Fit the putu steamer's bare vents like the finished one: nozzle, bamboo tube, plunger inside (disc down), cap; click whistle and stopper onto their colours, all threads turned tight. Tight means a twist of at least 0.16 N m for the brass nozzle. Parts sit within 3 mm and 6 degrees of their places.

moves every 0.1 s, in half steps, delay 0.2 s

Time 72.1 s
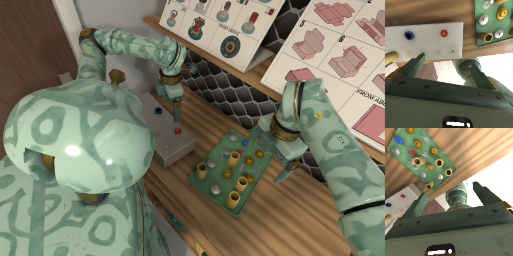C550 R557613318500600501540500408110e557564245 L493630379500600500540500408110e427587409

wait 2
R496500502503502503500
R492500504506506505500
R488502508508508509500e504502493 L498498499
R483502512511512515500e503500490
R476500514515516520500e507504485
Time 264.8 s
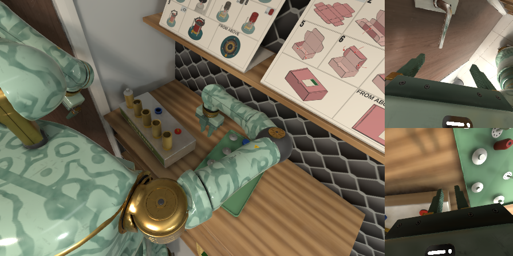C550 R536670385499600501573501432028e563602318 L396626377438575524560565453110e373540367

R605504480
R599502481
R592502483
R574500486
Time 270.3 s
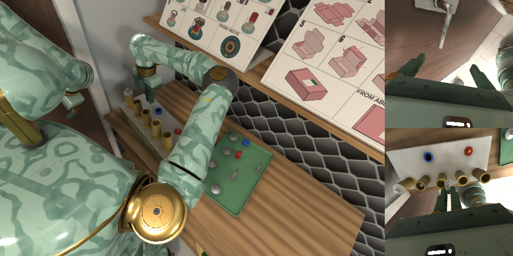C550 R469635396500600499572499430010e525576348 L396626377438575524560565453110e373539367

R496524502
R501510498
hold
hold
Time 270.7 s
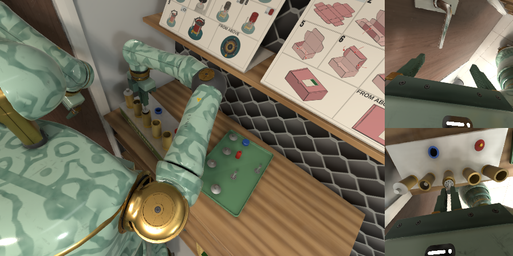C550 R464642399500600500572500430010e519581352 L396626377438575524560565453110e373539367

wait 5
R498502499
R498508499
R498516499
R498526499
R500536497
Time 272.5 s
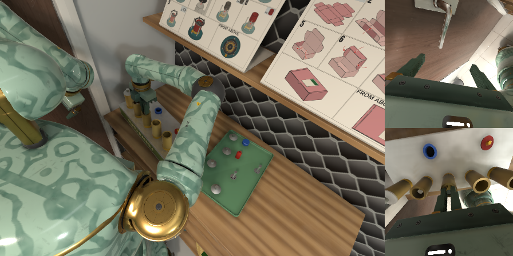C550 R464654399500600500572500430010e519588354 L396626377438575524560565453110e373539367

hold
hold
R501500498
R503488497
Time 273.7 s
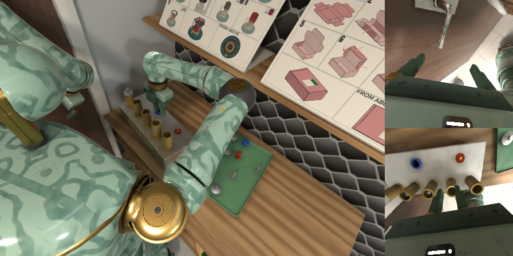C550 R483645388499600501573501432028e536581344 L396626377438575524560565453110e373540367

R593520444498498499500
R596522444497496500500
R594520446
R593520444498496499500
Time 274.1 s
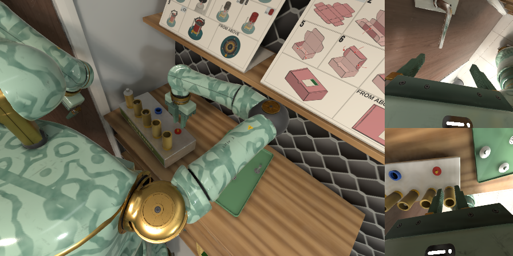C550 R503648377500600501574501433028e553585329 L396626377438575524560565453110e373540367

R593520444
R593518444500498500500
R593520444500496500500
R594522446498496499500
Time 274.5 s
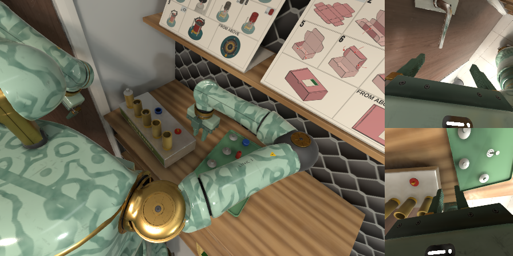C550 R525653364499600501576501435028e568591305 L396626377438575524560565453110e373540367

R592524449498498499500
R592528451498498499500
R592534454498498499500
R582542461
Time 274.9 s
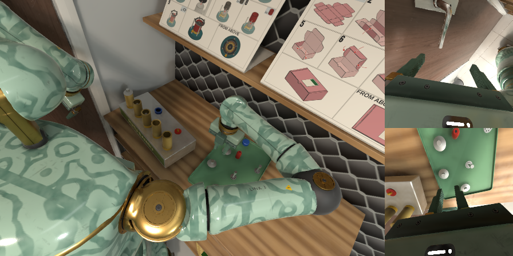C550 R546658353499600500578501437028e572598285 L396626377438575524560565453110e373540367

R564554470
R541552479
R518540491
R504522498
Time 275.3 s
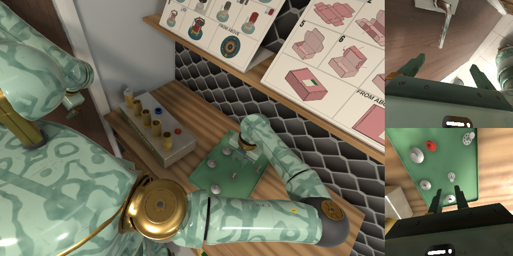C550 R559668347499600500578500437028e573601277 L396626377438575524560565453110e373540367

R500508500
hold
hold
hold
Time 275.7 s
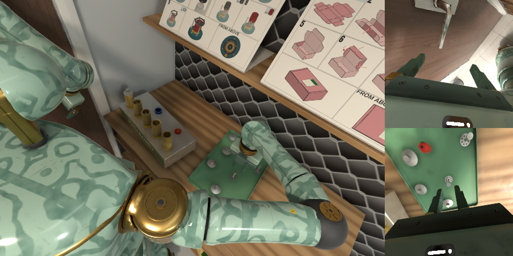C550 R561672346500600500578500437028e573603276 L396626377438575524560565453110e373539367

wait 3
R497516500
R496532499
R496538499
R498536499
R500528500
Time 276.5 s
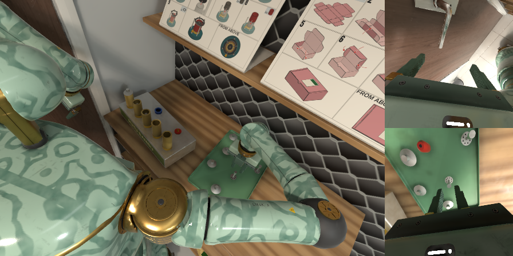C550 R560675346500600500578500437028e573603277 L396626377438575524560565453110e373539367

R500516500
R500506500
R498502499
hold
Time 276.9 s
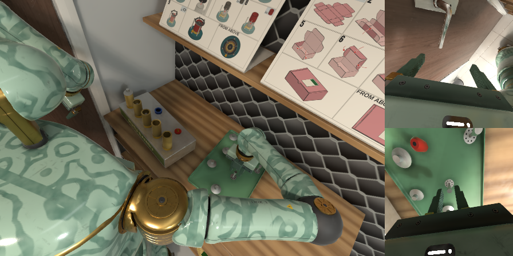C550 R560682346500600500578500437028e573605278 L396626377438575524560565453110e373539367

hold
R500498500500498500472
hold
hold
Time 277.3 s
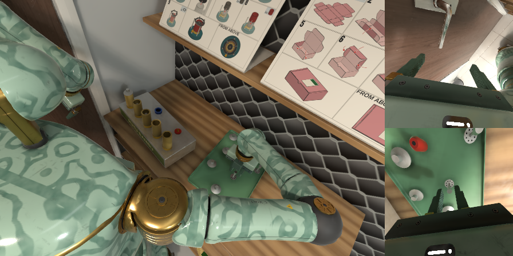C550 R560682346500600500578500438026e573605278 L396626377438575524560565453110e373539367

hold
R498496499
R497476500
R492452504
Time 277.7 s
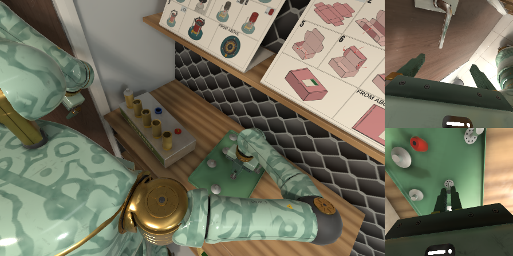C550 R560682346500600500579500438011e573605278 L396626377438575524560565453110e373540367

R470434514500502500500
R446426525
R429430532
R418438536500502500500e496470561
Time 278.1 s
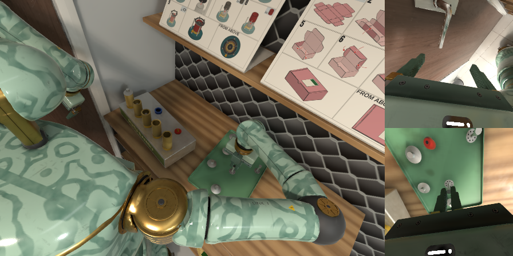C550 R556671348500600500578500437011e573603278 L396626377438575524560565453110e373539367

R413444540e491464573
R410448540
R409450541499502502500
R410452540
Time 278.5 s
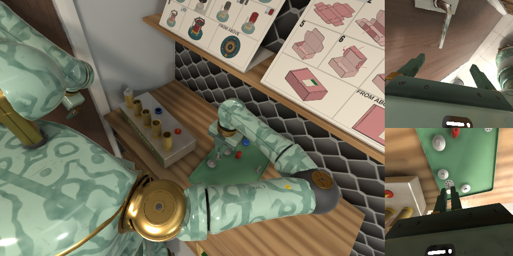C550 R538658356500600500577500437011e572597291 L396626377438575524560565453110e373539367

R410452540502502501500
R409454541502502501500
R409454541
R409454541500502500500
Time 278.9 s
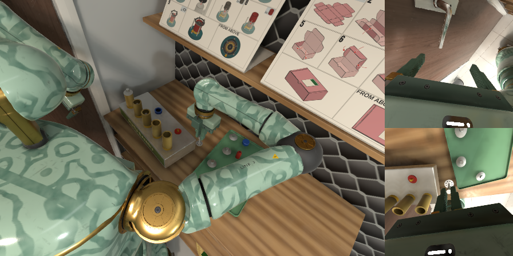C550 R518647365500600500576500435011e566589308 L396626377438575524560565453110e373540367

R409454541
R409458541502502501500
R405468543
R405482543
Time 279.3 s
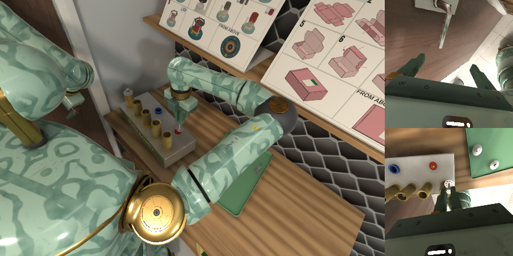C550 R498638374500600499576499435011e554579325 L396626377438575524560565453110e373540367

R417510538
R435534529
R466540516
R491532505
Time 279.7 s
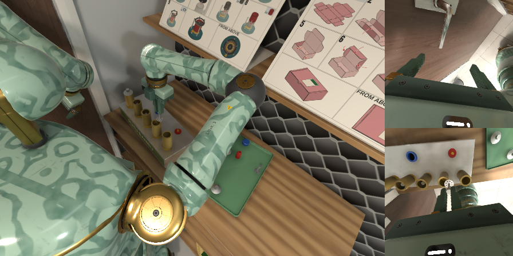C550 R477638383500600499575500434011e536575342 L396626377438575524560565453110e373540367

R501518498
hold
hold
hold
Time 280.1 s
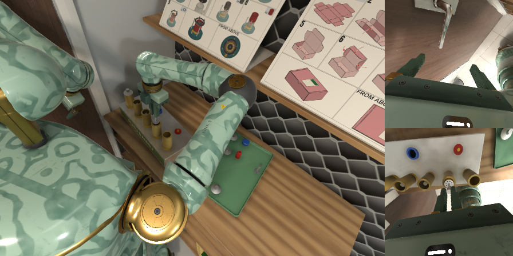C550 R476642384499600500575500434011e535578343 L396626377438575524560565453110e373540367

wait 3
R500508500
R500516500
R500528500
R498534499
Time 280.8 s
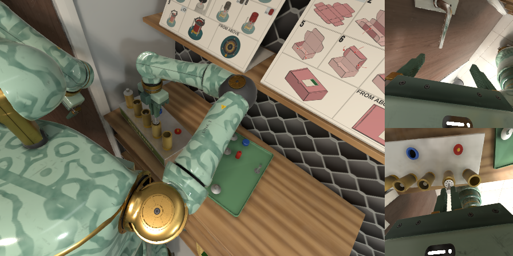C550 R476643384499600500575500434011e535578343 L396626377438575524560565453110e373540367

R498536499
R500532500
R501524498
R500514497e504514501
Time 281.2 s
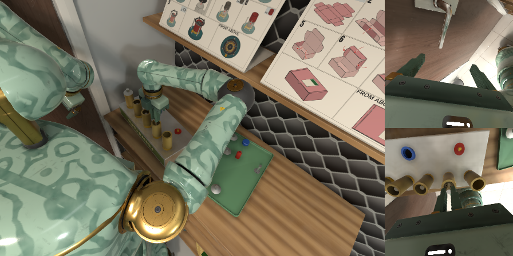C550 R476651384500600500575500434011e535584345 L396626377438575524560565453110e373540367

Re500512503
hold
R500498500
hold
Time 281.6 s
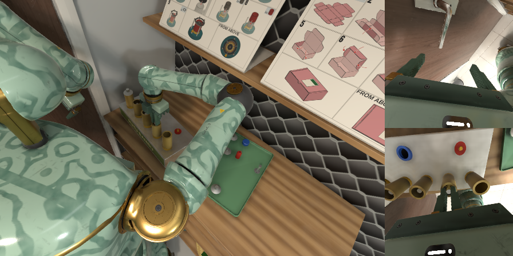C550 R476654384499600500575500434011e536586345 L396626377438575524560565453110e373540367

R500500500500500500512
hold
hold
hold
R501494498
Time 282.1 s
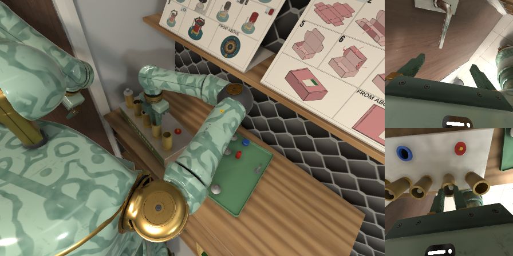C550 R476654384500600500575500434023e536586345 L396626377438575524560565453110e373540367

R508476496
R519458492
R552460481
R584476471500498500506
